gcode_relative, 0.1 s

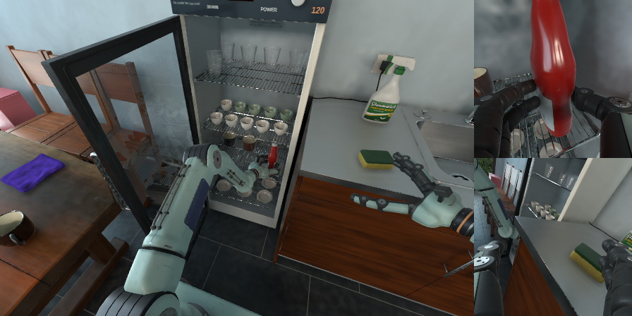R 571 -230 442, 65 72 -23, 75 -57 34, 152, tips 0 -92 177, 15 90 178, -15 90 178. L 908 129 92, 91 -31 -28, -33 -95 0, 43, tips 0 33 176, 15 -34 178, -15 -31 178. Camera 49 28 898, 69 25 -68, 33 -94 0

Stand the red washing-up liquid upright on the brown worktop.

T2 G91 G1 X0.3 Y0.0 Z1.5 A0.0 B0.0 C0.0 S28.5
